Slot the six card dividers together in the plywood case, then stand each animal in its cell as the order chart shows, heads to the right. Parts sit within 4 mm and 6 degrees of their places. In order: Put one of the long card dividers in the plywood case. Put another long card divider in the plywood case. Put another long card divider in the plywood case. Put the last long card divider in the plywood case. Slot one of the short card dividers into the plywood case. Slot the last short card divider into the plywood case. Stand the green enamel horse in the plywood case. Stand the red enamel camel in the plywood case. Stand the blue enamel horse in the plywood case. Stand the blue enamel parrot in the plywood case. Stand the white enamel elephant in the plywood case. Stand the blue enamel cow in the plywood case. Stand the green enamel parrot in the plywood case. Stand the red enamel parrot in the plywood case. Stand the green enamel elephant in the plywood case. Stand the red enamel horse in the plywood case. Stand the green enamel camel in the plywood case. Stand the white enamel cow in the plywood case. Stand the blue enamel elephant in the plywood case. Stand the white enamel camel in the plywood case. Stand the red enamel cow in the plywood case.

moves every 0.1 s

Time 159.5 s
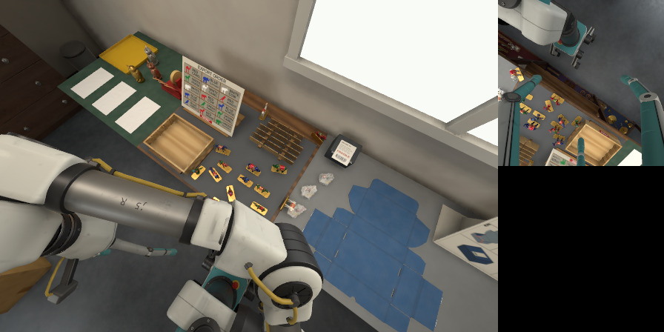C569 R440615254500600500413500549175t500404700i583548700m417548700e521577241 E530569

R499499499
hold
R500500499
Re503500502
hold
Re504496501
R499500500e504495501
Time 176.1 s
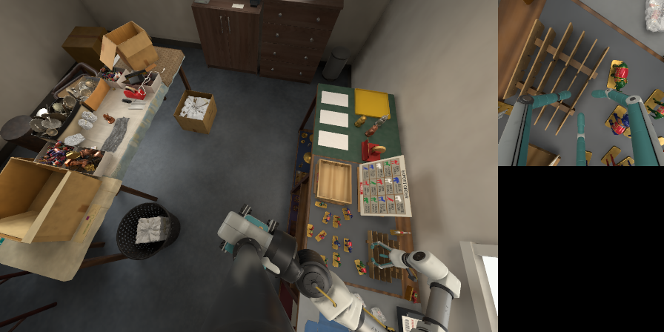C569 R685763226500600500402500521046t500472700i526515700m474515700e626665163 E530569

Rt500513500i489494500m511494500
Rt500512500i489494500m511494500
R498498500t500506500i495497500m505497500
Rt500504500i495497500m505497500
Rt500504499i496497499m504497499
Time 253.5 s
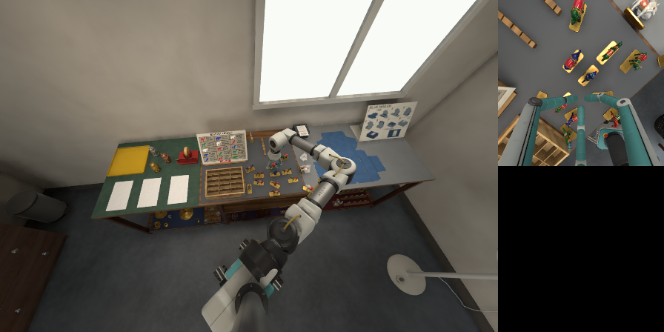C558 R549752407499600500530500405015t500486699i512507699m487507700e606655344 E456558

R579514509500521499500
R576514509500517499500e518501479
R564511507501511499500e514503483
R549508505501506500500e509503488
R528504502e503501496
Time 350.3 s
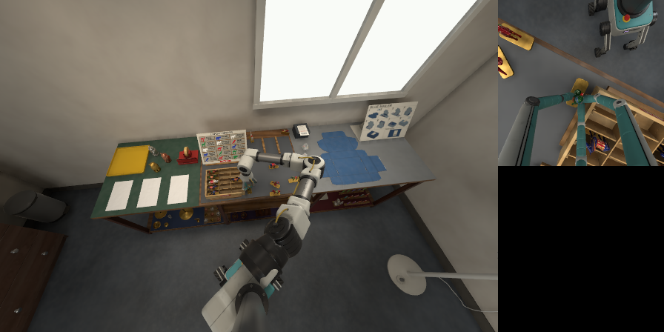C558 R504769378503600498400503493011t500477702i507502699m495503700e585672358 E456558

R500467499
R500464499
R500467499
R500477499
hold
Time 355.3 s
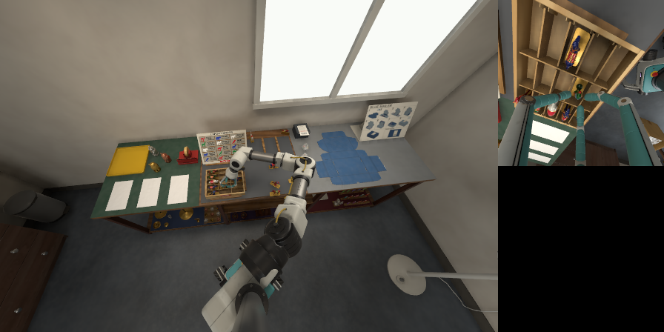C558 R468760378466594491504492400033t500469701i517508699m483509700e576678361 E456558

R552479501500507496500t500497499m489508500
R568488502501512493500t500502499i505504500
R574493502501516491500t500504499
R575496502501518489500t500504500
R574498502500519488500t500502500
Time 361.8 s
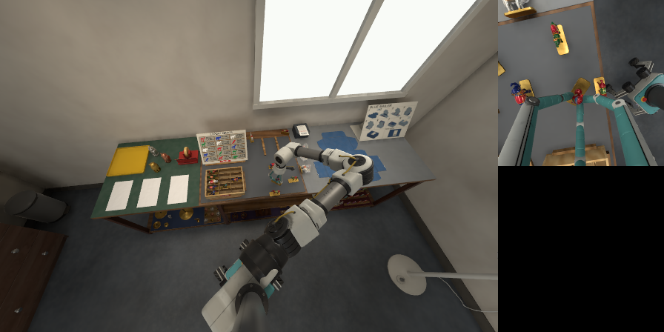C558 R553756385500600500444500417012t500477702i506502699m493502700e611637335 E456558

hold
hold
hold
hold
R493488500
R483477502501498501500
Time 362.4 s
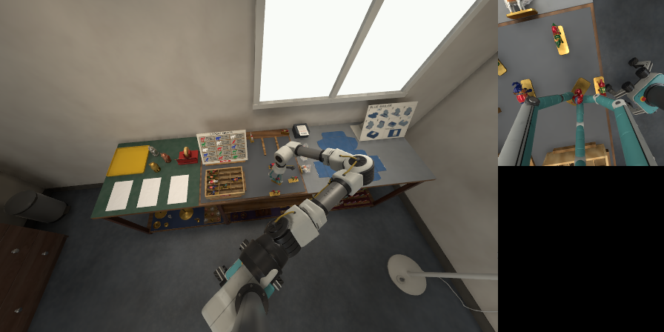C558 R553755385501600500444500417012t500477702i506502699m493502700e611637335 E456558

R464473507502493503500
R447478510503486505500
R435487514503480507500
R430493515503476508500
R429496515503474510500
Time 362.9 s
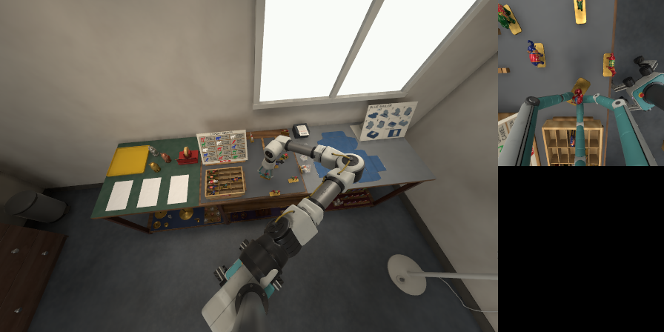C558 R531747390493600502463499407012t500477702i506502699m493501700e607646342 E456558

R429498515503473511500
R429498516502473511500
R429499516502474511500
R430501516501477510500e460537528
R435505515501481508500e457534526
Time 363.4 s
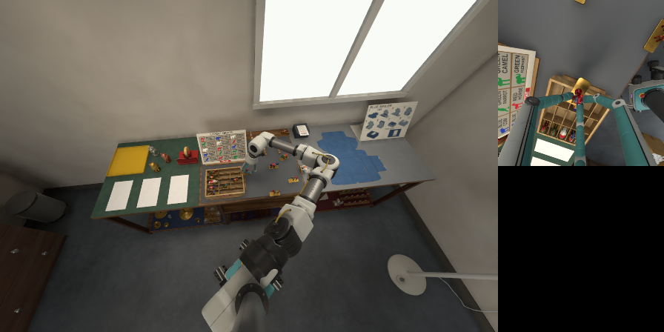C558 R499747397477597498502499400012t500477702i506502699m493501700e593664355 E456558

R449511511501487505500
R465515506501493503500
R483513502
hold
R499501499
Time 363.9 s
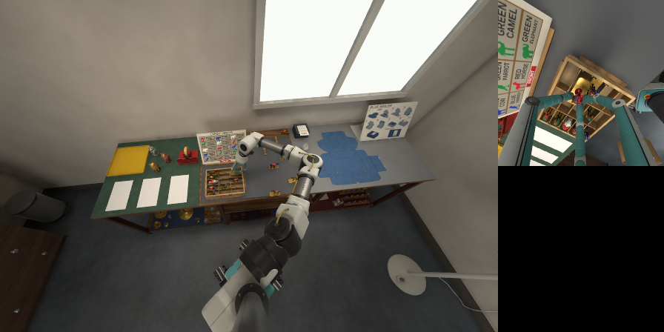C558 R484752400473596496514499401012t500477702i506502699m493501700e582672360 E456558

hold
hold
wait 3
R501497499
hold
hold
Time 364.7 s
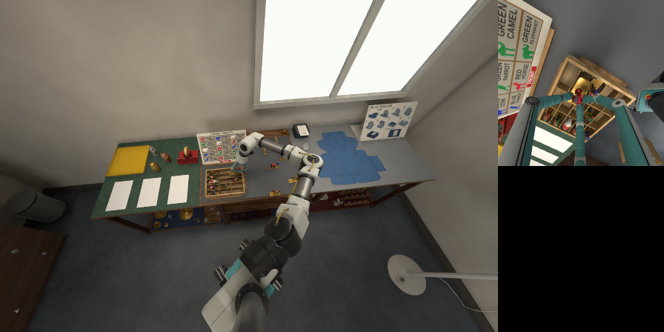C558 R484752400472596496513500401012t500477702i506502699m493501700e582672360 E456558

R500498498
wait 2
R500510498500500501500
R500522499500499502500
R501532498500499502500
R500533499
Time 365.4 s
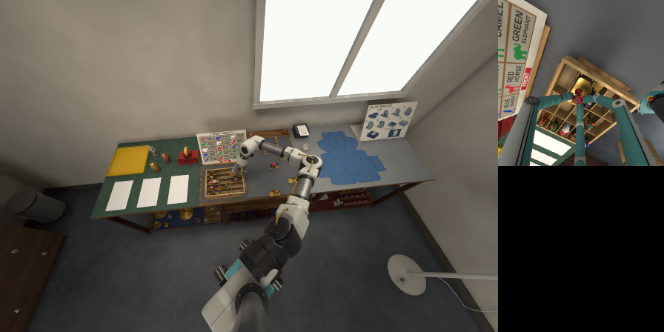C558 R484760400471596495514499401012t500477702i506502699m493501700e582674360 E456558

R500528498
R500520498
R500511499
hold
hold
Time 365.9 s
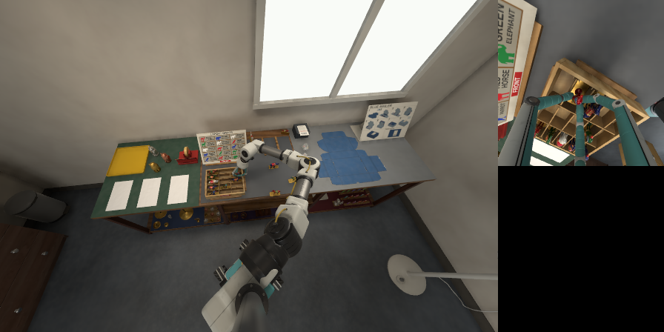C558 R484768400470595495514500401012t500477702i506502699m493501700e581677360 E456558

hold
hold
R500499498t500504499i500501500m501501500
Rt500499500i500500501m500500501
R500498498i501500500m499500500
R500496498t500498500i501500500m498499500
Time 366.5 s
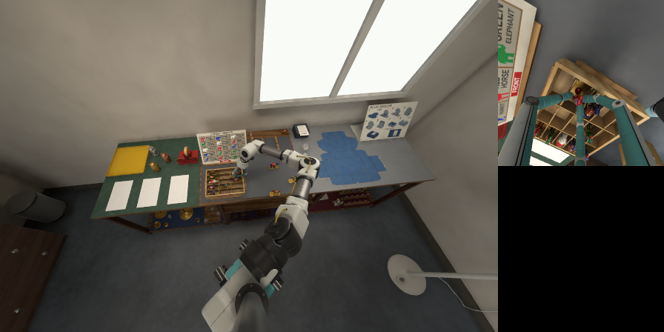C558 R484768400470595495514500401014t500475702i507503700m492502700e581677360 E456558

R500493498t500498500i502501499m498500499
R502488499t500497500i503501500m497501500
R508480502t500495498i511507499m490507499
R517473507t500492498i515510500m485510500
R534473515500498498500i514509500m486510500
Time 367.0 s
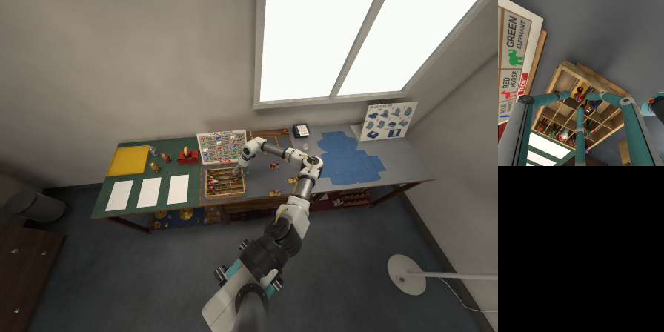C558 R488761402470595496514500401039t500468700i520511700m480510700e583674359 E456558

R550478521501496497500t500498499
R562486527501493495500t500503500m497503500
R568493529501492493500t500505500
R568496530502491492500
R568498529502490492500
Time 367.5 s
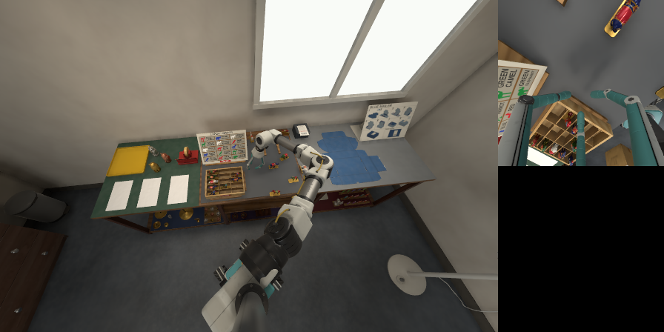C558 R515757414479598495525500403045t500471700i525514700m475514700e591667355 E456558

R568498529502490492500
R569498529503490492500
R568498529503490492500
R568498529503490492500
R568498529504490492500
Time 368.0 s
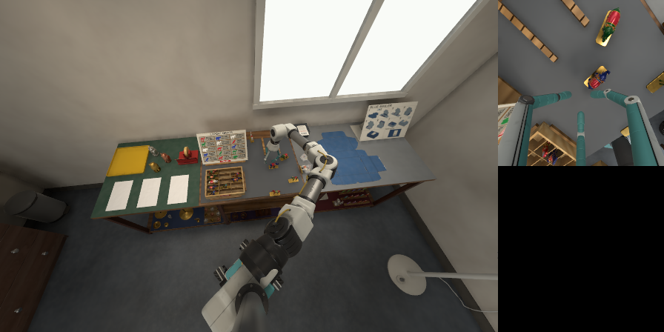C558 R545757428491599496539500408045t500471700i525514700m475514700e594664354 E456558

R568498528504490492500
R567498527504492493500
R564498526503493494500
R554498522
R541498516
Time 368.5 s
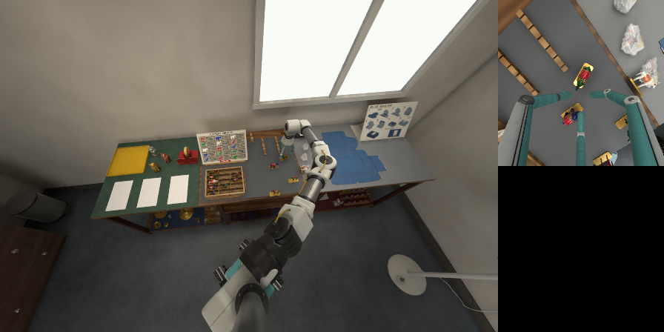C558 R573757440499600499549500413045t500471700i525514700m475514700e593664354 E456558

R524498508501499498500
hold
R502498499
hold
hold
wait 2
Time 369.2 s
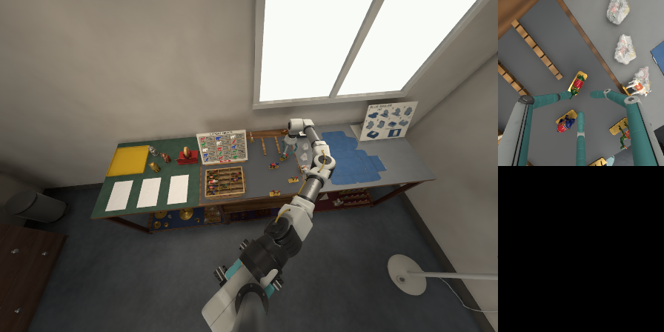C558 R577757442501600500549499413045t500471700i525514700m475514700e592665354 E456558

hold
R499498499
hold
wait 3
Rt500492501i495497501m506497501
hold
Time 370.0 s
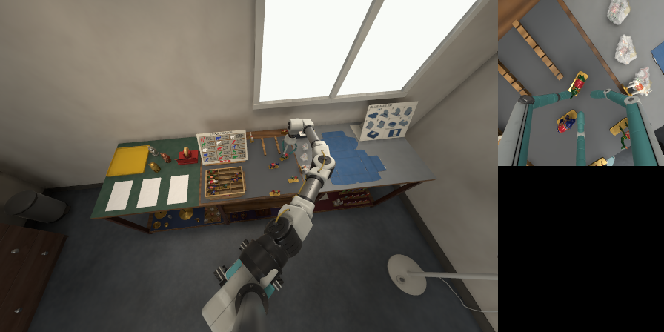C558 R577757442501600500549499413045t500469700i525514700m475514700e591665355 E456558

Rt500492500i494497500m506497500
Rt500494499i493496499m507496499
Rt500494499i493496499m507496499
Rt500493499i493496499m507496499
Rt500494500
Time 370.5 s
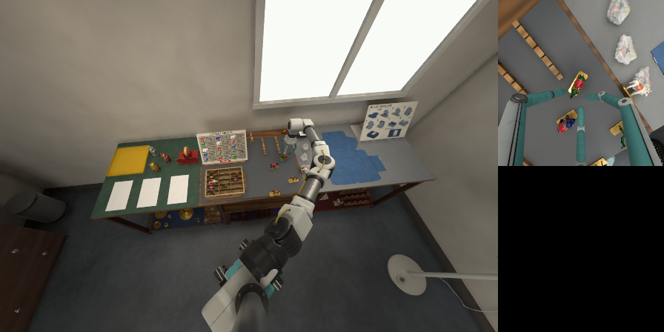C558 R577757442501600500549499413037t500457700i514508700m487508700e591665355 E456558

hold
hold
hold
R500509497
R500520497
R500528498
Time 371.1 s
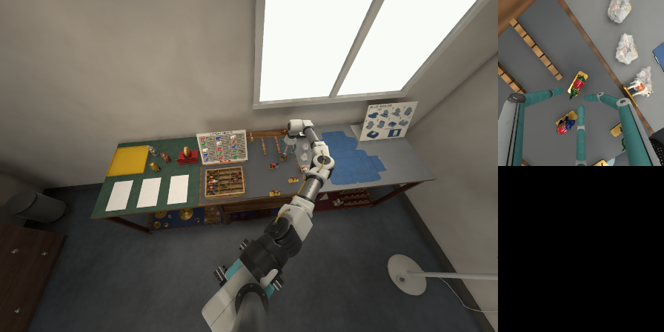C558 R577760442501600500549499413036t500453700i512507699m488507699e591666355 E456558

R500528499
R499521500
R498513501
hold
hold
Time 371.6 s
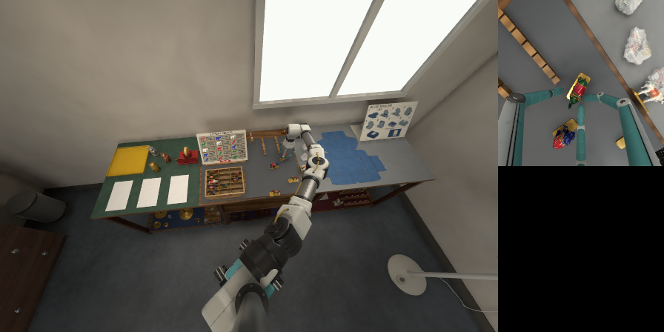C558 R577769443500600499549499413036t500453700i512507699m488507699e587671356 E456558

R500499498
hold
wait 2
Rt500511499i494497500m506497500
Rt500505501
Rt500505502m505497500
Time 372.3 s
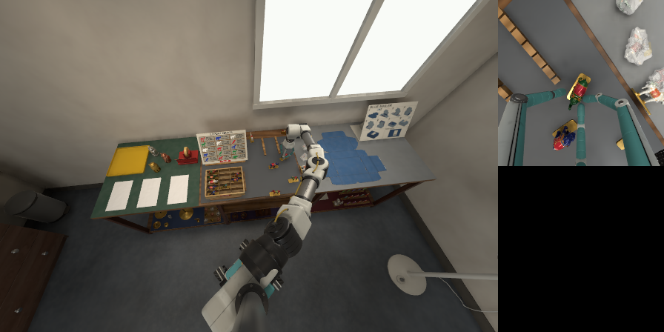C558 R577769443501600500549499413025t500461699i508505699m493505699e587671356 E456558

Rt500504502
Rt500506501
Rt500508500
Rt500508500
Rt500508500
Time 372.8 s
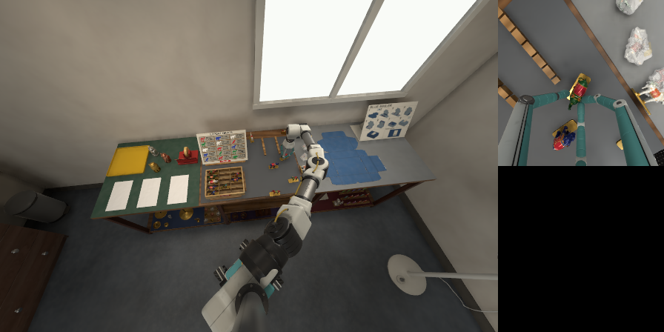C558 R577769443501600500549499413018t500468702i506504699m494503699e587671356 E456558

Rt500508500
Rt500508500i499498500
Rt500509499i498497500m501499500
Ri497495500m501498500
Rt500507499i496493499m502497499
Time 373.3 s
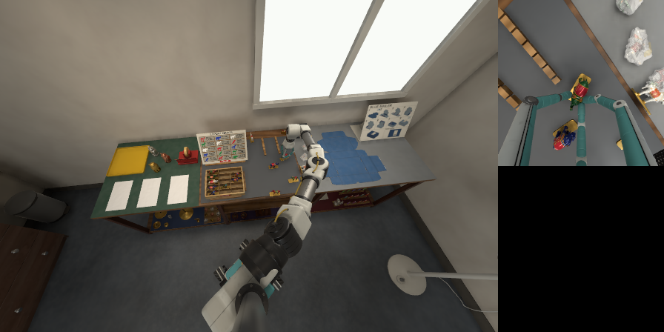C558 R577769443500600500549500413016t500473702i506505700m494505700e587671356 E456558

R500497498i495491498m502495499
R500493498i495490496m502494498
R500486498
R499475498
R499466498
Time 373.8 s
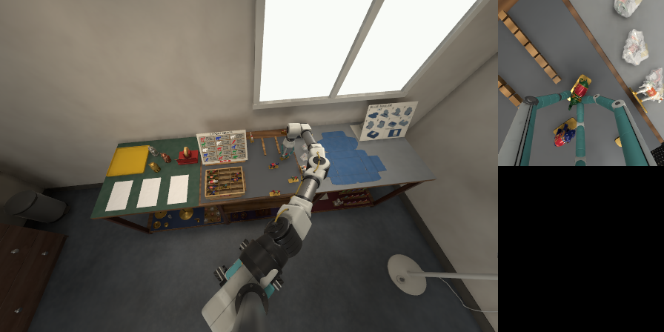C558 R577766443501600500549499413015t500471703i505503700m494502699e588669356 E456558

R499463498
R500466498
R500476498
hold
hold
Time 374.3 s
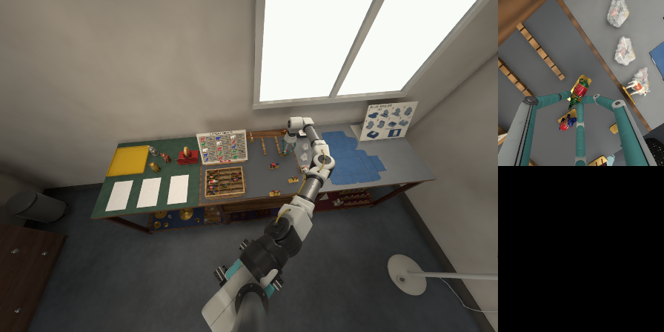C558 R577754443501600500549499413015t500471703i505503700m494502699e591665355 E456558

hold
hold
R493487492501499501500
R484477485501496501500
R468474474501487500500
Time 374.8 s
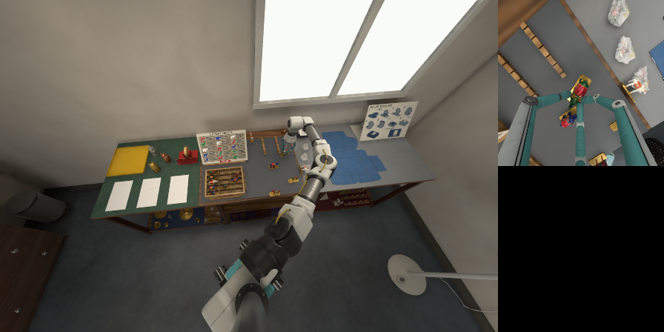C558 R574751441500600500551500414015t500471703i505503700m494502699e593662353 E456558

R455480464501476500500
R450489461501466500500
R453495463500460500500
R458497466500458501500
R460498468500457501500
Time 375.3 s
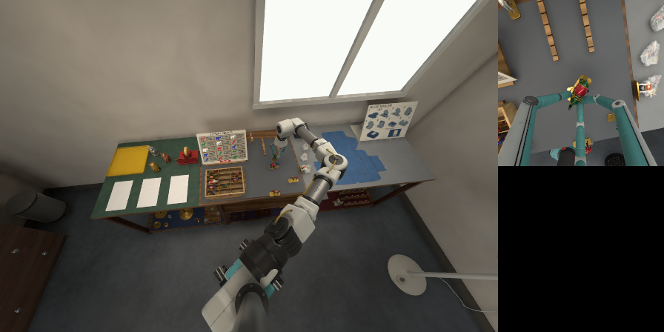C558 R556746427500600502585501447015t500471703i505503700m494502699e599656349 E456558

R461498469501457501500
R461498469501456501500
R461498469501456501500
R460498469500457502500
R460498469500457502500
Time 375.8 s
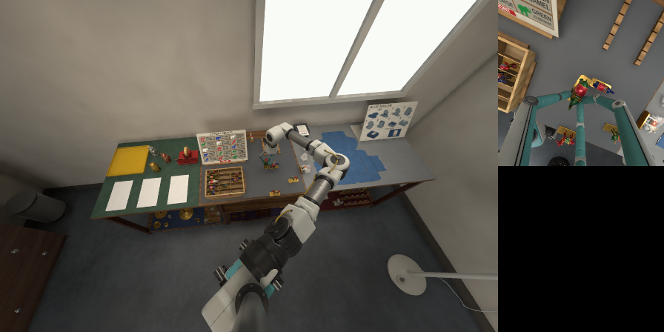C558 R539746414498600502599502510015t500471703i505503700m494502699e600655348 E456558

R461498469500457502500
R461499470500456502500
R461499470500457502500
R460499470500457502500
R461498470499457501500
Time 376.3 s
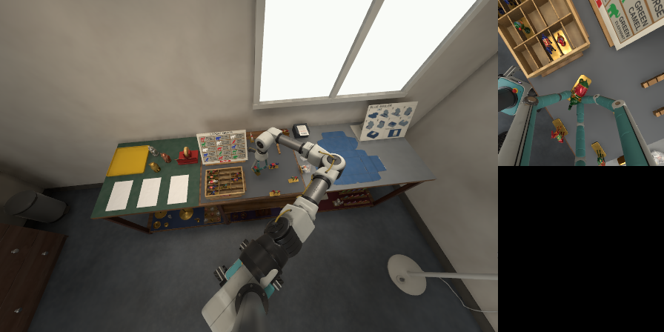C558 R522747402494600500573504568015t500471703i505503700m494502699e598658351 E456558

R461498470499456501500e486513511
R461498470499456501500
R459498469499457502500
R457499467499457501500
R452501464499461501500
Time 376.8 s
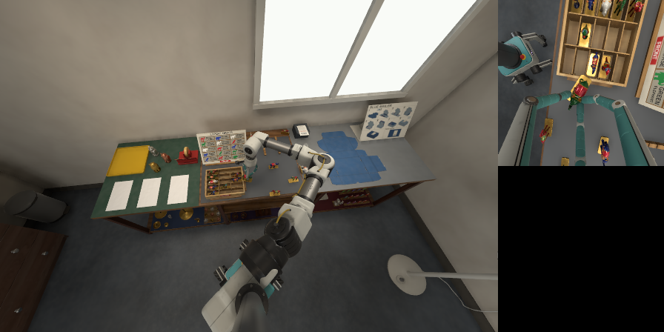C558 R504747388495600495516506599015t500471703i505503700m494502699e589665357 E456558

R449503462500467501500
R457510467500478501500
R470515476500488500500
R485513487
R494507493
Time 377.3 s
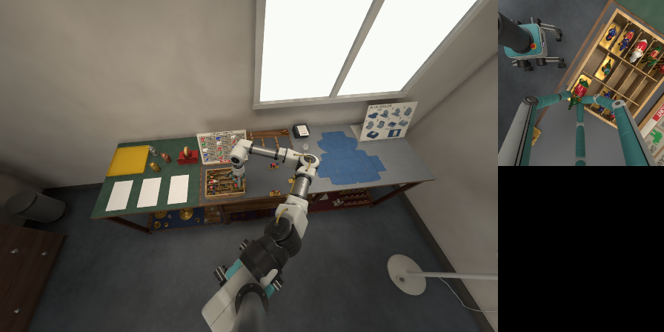C558 R489751376496600493484506598015t500471703i505503700m494502699e578674362 E456558

hold
R500499498500500501500
hold
hold
R500502500500499500500
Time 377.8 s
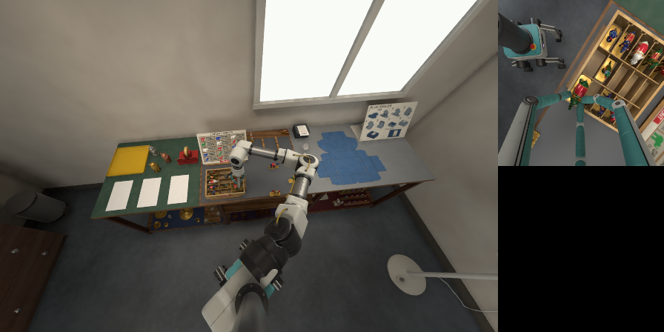C558 R488752376496600493484506598015t500471703i505503700m494502699e578674362 E456558

R500508501
R500517500499498501500
R500524500
R500528499
R500529499
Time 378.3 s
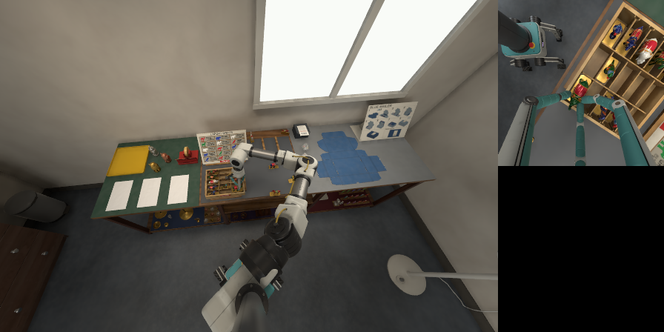C558 R488760377495600492482507598015t500471703i505503700m494502699e578677361 E456558

R500524498
R500517498
R500509498
hold
hold
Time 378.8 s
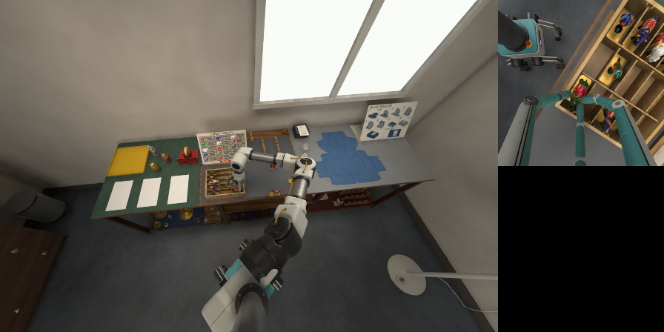C558 R488768376495600492482507598015t500471703i505503700m493502699e577679361 E456558

Ri501500499m502502500
Rm503504500
Rt500506499m502503501
Rt500501500i498498500m499498500
R500500499t500497500i498497500m498497500
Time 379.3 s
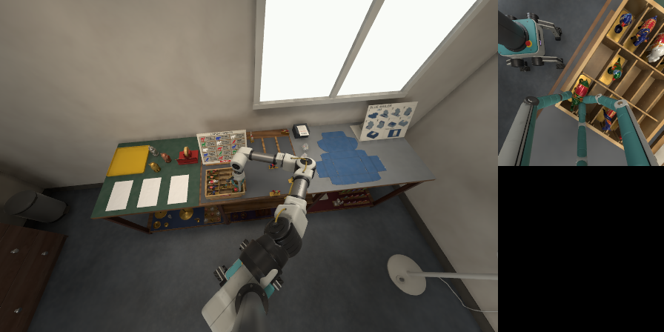C558 R488768377495600492482507598016t500473703i508506700m495505700e577679361 E456558

R500499500t500496500i499498500m497497500
R500497500t500497500i501499500m497499500
R500494500t500497500i502500500m496501500
R501489500t500496499i506503500m493504500
R508480499t500495498i514508500m486509500
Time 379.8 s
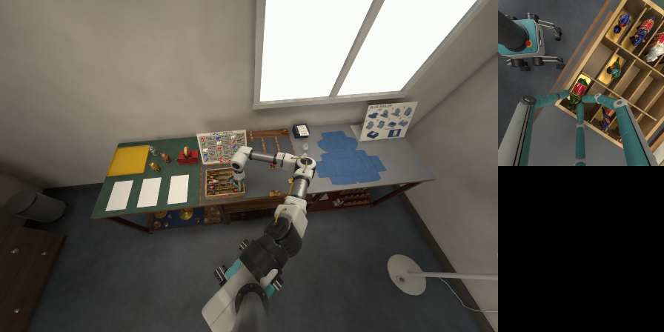C558 R488766377495600492482507598023t500467703i509505700m490504699e577679361 E456558

R519473498t500494497i518510499m484511500
R540473496501500499500t500493498i517510500m484510500
R559479494502501498500t500497499i510506500
R572487493503501498500t500502500m495503500
R577493492503502498500t500505500
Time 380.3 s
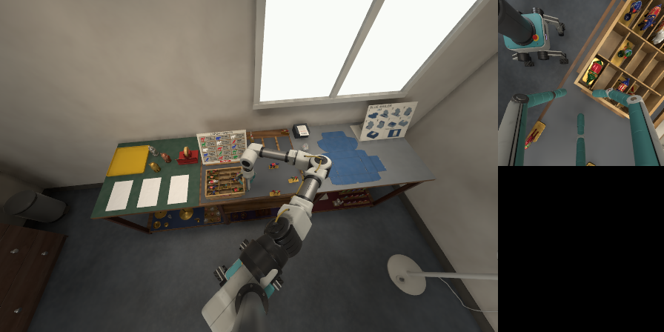C558 R506757376496600494482505598059t500461700i529517700m470517699e592666355 E456558

R578496492503502498500t500505500
R578498492503502497500e542442460
R577498492503501497500e535445459
R574499492503501498500
R562499493
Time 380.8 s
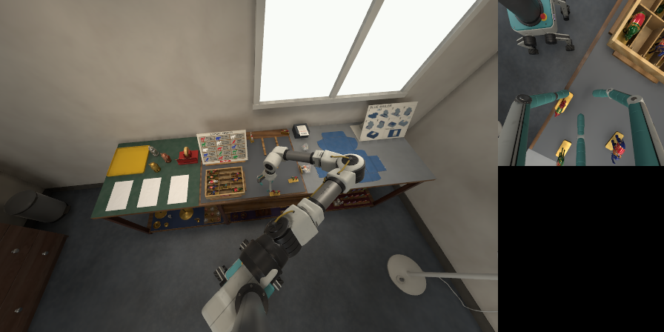C558 R540757374499600499485500599056t500465700i529517700m470517699e610641338 E456558

R548499495501501499500
R528499497
hold
hold
hold
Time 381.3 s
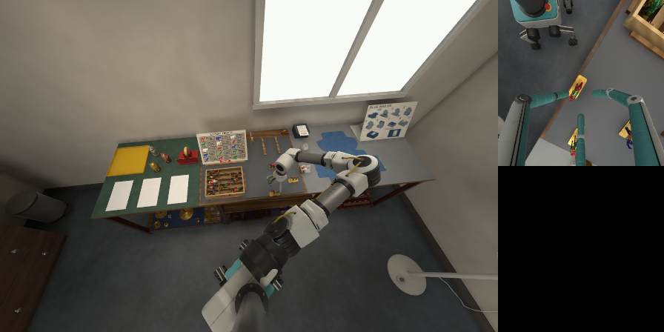C558 R553757374500600500486500599056t500465700i529517700m470517699e613633331 E456558

hold
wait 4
Rt500497500i494497501m506497501
hold
Ri493496501m506497501
Ri492495500m507496500
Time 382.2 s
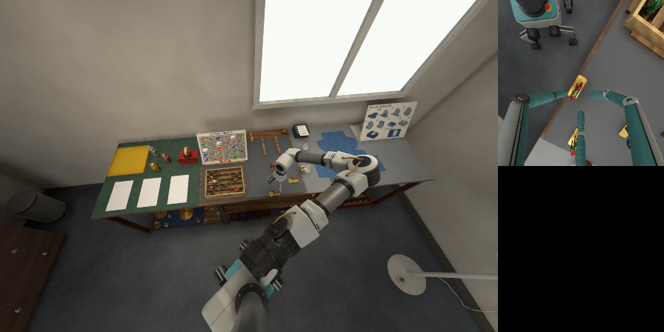C558 R552757374500600500486500599048t500463700i523513701m476514701e613633332 E456558

Ri492495500m507496500
Ri492495499m508496500
Ri493496499m508496500
Rm506496499
hold
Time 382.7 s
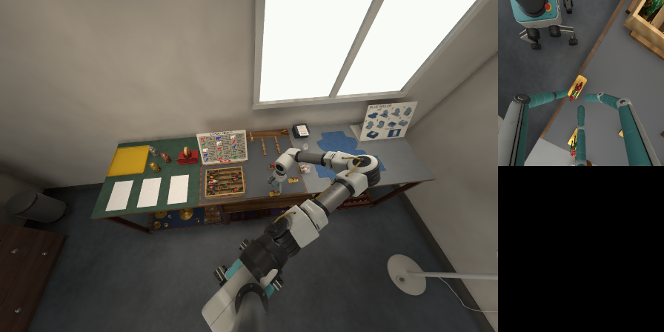C558 R552757374500600500486500599031t500463700i512507700m488507700e613633332 E456558

hold
R500511498500501500500
R500523498m501500500
R500532498500501500500
R500532499
R500524497
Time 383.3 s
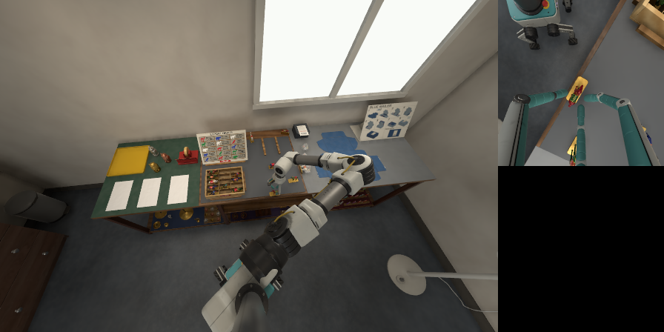C558 R552767373500600500487500599030t500463700i512507700m489507700e611638335 E456558

R500515494
R500507495
R500502496
hold
hold
hold
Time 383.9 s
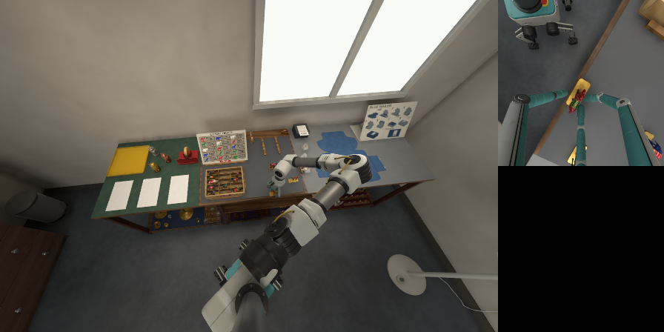C558 R553771372500600500487500599030t500463700i512507700m489507700e610639337 E456558

hold
Rt500504502i494497500m505497500
Rt500503502
Rt500504502i495497500m505497500
Rt500507500
Rt500508500
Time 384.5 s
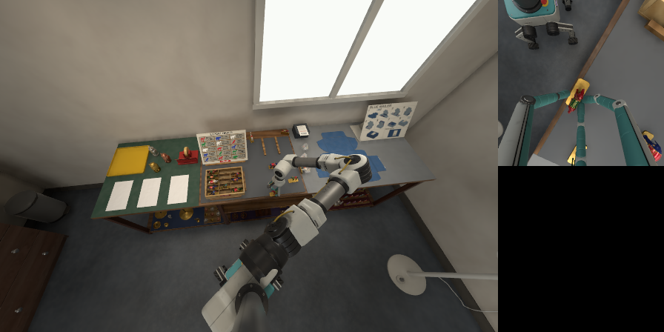C558 R553771372500600500487500599017t500470702i506504700m494503700e610639337 E456558

Rt500508500
Rt500508500
Rt500508499
Rt500509499
Rt500509499
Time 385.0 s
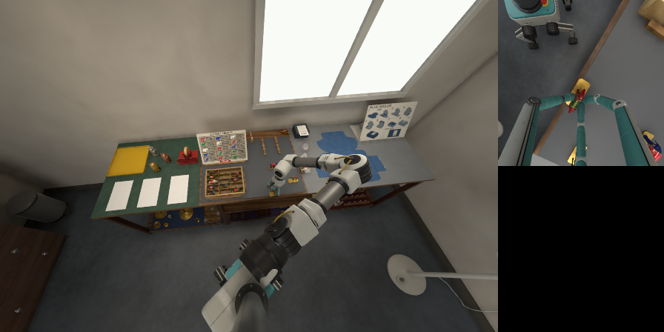C558 R553771372500600500487500599010t500481702i506504700m494504700e610639337 E456558

Rt500510498i499499499
Ri498497498m501498499
Ri498495498m501496499
R500498499i498492498m502493498
R500493499i498490498m502492498
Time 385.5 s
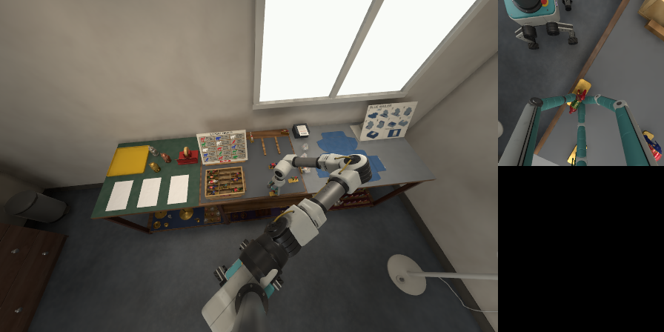C558 R553771372500600500487500599008t500483702i506505699m494504700e610639337 E456558

R500486499
R499475498
R499467498
R499464498e507486485
R500467499e506489486
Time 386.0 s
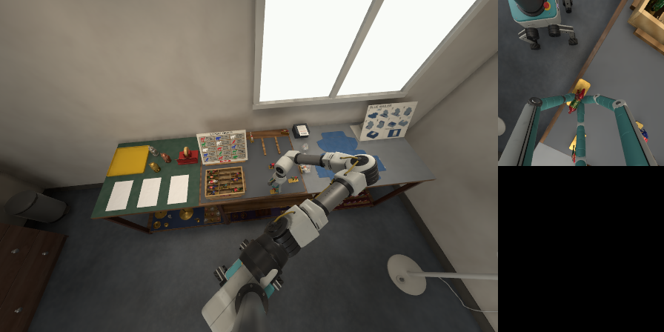C558 R553760372500600500487500599008t500481702i506503699m494503699e612634333 E456558

R499477498
hold
hold
hold
hold
R490488498500503500500
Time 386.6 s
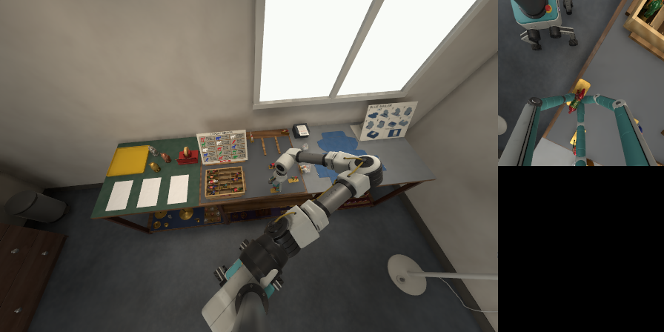C558 R553755372500600500487500599008t500481702i506503699m494503699e613632330 E456558

R478478498500507500500
R462476497500519500500
R453482497500532500500
R451490497500542500500
R455495497500546500500
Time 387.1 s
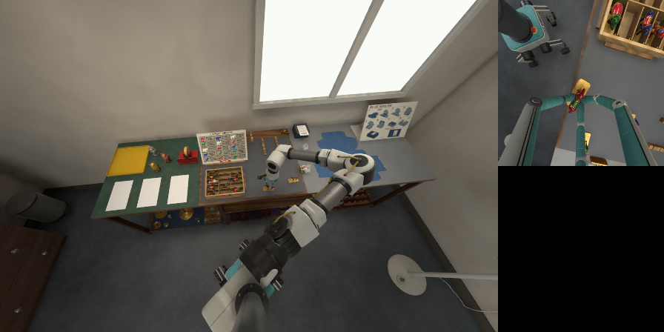C558 R538748371500600500519500598008t500481702i506503699m494503699e610637336 E456558

R460498497500547501500
R462498497500547501500
R462498497500547501500
R462498497500548500500
R462499497501548500500
